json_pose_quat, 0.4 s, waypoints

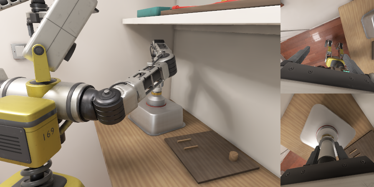R 579 -271 1077, 0 0 -100, 2 -100 0, 48. L 333 228 1318, 0 0 -100, 0 -100 0, 110. Base. Camera -468 -459 1388, 91 25 -33, 26 -96 1
{"right": {"position": [0.579, -0.271, 1.077], "rotation": [0.001, -1.000, -0.012, 0.001], "gripper": 0.048}, "left": {"position": [0.333, 0.228, 1.318], "rotation": [0.000, 1.000, 0.001, 0.001], "gripper": 0.110}, "base": [0.000, 0.000, 0.000]}

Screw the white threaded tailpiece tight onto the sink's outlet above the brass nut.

{"right": {"position": [0.579, -0.271, 1.078], "rotation": [0.001, -1.000, -0.010, 0.001], "gripper": 0.034}, "left": {"position": [0.333, 0.229, 1.317]}}
